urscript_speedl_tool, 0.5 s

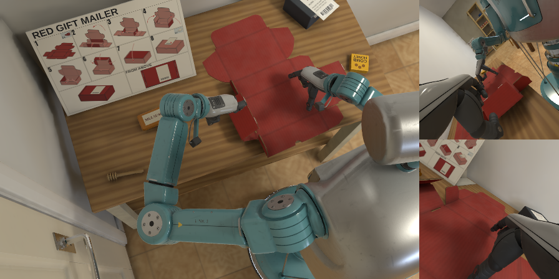R 293 1325 554, -22 97 -10, -43 0 90, 72, tips 15 -12 123, 15 106 124, 6 44 75. L 60 1227 438, 13 99 6, -90 14 -42, 24, tips 16 -20 106, 16 -74 107, 6 -44 74. Base. Camera 2139, 1 96 29, 100 -1 0

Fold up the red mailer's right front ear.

speedl(in_tool([-0.008, -0.013, -0.005, 0.02, -0.01, -0.19]), a=5) # right
rq_move(97) # right
set_thumb([0.000, 0.018, 0.004]) # right
set_index([0.000, -0.030, 0.004]) # right
set_middle([0.000, 0.000, 0.000]) # right
speedl(in_tool([0.001, -0.017, -0.007, 0.00, 0.01, -0.20]), a=5) # left
rq_move(163) # left
set_thumb([-0.002, 0.020, 0.018]) # left
set_index([0.000, -0.018, 0.016]) # left
set_middle([0.000, 0.000, 0.000]) # left
set_base([0.000, 0.000, 0.000])
